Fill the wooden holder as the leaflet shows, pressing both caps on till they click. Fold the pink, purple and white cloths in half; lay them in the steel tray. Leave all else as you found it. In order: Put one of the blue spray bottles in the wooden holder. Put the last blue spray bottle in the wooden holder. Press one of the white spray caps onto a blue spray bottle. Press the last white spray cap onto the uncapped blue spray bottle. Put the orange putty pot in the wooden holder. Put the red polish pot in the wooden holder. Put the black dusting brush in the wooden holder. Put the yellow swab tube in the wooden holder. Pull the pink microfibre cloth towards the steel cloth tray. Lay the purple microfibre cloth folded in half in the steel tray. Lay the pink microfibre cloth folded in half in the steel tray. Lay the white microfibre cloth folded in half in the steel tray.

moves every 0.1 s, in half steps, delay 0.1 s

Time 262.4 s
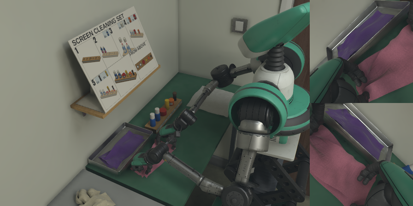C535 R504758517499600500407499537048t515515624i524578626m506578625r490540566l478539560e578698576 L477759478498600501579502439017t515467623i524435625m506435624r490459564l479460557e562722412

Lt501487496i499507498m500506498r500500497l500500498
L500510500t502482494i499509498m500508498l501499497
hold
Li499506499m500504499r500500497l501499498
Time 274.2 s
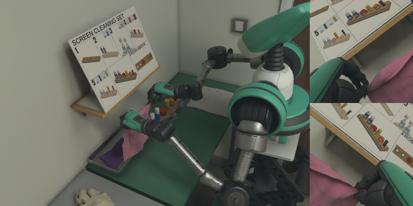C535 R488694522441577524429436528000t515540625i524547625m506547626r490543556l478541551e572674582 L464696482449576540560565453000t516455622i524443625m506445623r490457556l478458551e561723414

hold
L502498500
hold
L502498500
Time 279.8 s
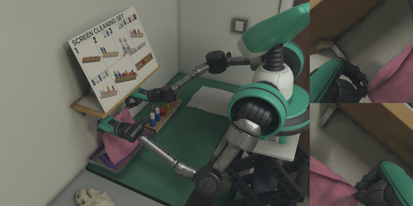C535 R458710540444580523426440530000t515540625i524547625m506547626r490543556l478541551e569677576 L434714499453580537563559451000t516455622i524443625m506445623r490457556l478458551e539720432

R473510517 L471508517498500499500
R480510513 L478508513
R486506510 L484506510
R491502506500500500500 L491504504
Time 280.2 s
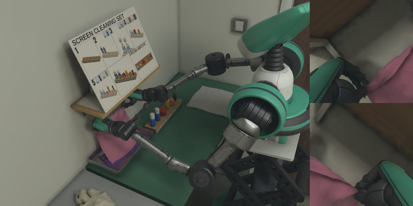C535 R452712543445581522425441530000t515540625i524547625m506547626r490543556l478541551e568678573 L429716503454581536564558450000t516455622i524443625m506445623r490457556l478458551e535718435

hold
hold
hold
hold
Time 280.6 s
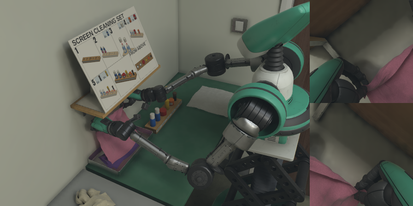C535 R451712543445581522425441530000t515540625i524547625m506547626r490543556l478541551e568678573 L428716503454581536564558450000t516455622i524443625m506445623r490457556l478458551e535718435

hold
R503496497 L504498499
R507494494 L507494496
R509490494 L510492491500500502500
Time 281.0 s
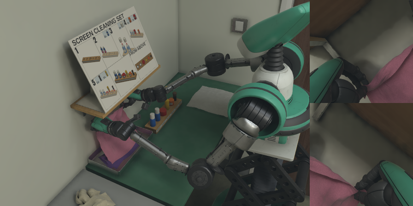C535 R452712543445581522425441530000t515540625i524547625m506547626r490543556l478541551e568678573 L428716503454581536564558450000t516455622i524443625m506445623r490457556l478458551e535718435

R509488494e501490506 L510490491
R511488493502500501500e501488506 L512492491502500501500
R512488491 L514490490
R514488489 L516490488502500501500
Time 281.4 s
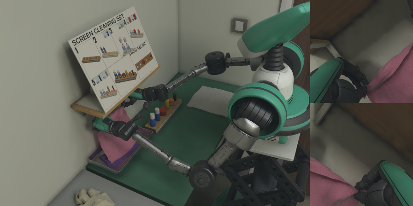C535 R454709542445580523426440530000t515540625i524547625m506547626r490543556l478541551e568676574 L430714501453580537563560451000t516455622i524443625m506445623r490457556l478458551e537719433

R514486489500500502500 L516492488
R516488488 L518490488500500502500
R520490487500498502500 L522490487500500502500
R522490487500498502500 L523492486502500501500
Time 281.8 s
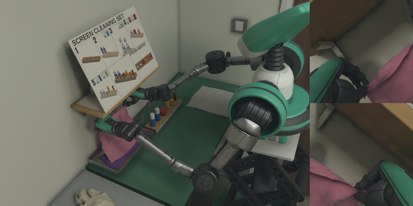C535 R457707539444579523426439530000t515540625i524547625m506547626r490543556l478541551e569676576 L434712499452579537563561451000t516455622i524443625m506445623r490457556l478458551e540720430

R524490488500500502500 L523494486502500501500
R525492486500500502500 L525492486
R527494483502500501500 L527494483500500502500
R529494483503500503500e502496508 L529494483502500501500
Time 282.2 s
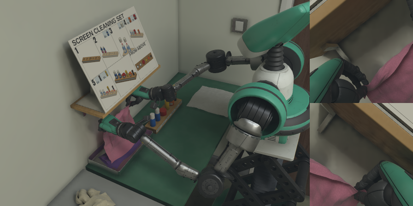C535 R462705536442578523427438529000t515540625i524547625m506547626r490543556l478541551e570676578 L439711496451578538562562452000t516455622i524443625m506445623r490457556l478458551e544721426

R531494482 L531494482503500503500
R531494482500500502500 L532494480
R533494482500500502500 L532494480500500502500
R534494480 L532496480
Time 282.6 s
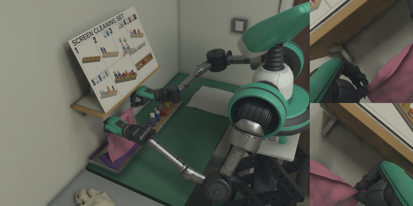C535 R467704533441577524428436528000t515540625i524547625m506547626r490543556l478541551e571676579 L445710493449577539561564453000t516455622i524443625m506445623r490457556l478458551e549723423

R536494479500500502500 L535496482502500501500
R538496479e501498504 L538496479e538510485
R538496479 L538496479
R531496482502500501500 L533498482500500500500
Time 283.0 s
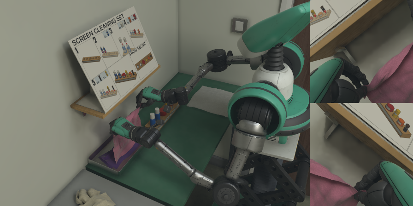C535 R475704529440576524429435528000t515540625i524547625m506547626r490543556l478541551e572677581 L452709489449576540560565454000t516455622i524443625m506445623r490457556l478458551e556724419

R520498487 L522498487500500502500
R503502497500500500500 L503500497
R487504507 L487502507500500498500
R475506516500500498500 L475506514
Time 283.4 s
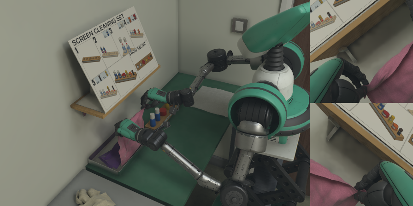C535 R479703527439576524430435528000t515540625i524547625m506547626r490543556l478541551e572677581 L456709486448575540559566454000t516455622i524443625m506445623r490457556l478458551e559725418

R469508518499500496500 L471508517498500499500
R471508517 L471508517498500499500
R475510514498500499500e497496495 L473508517497500497500
R477510514498500499500 L475510516
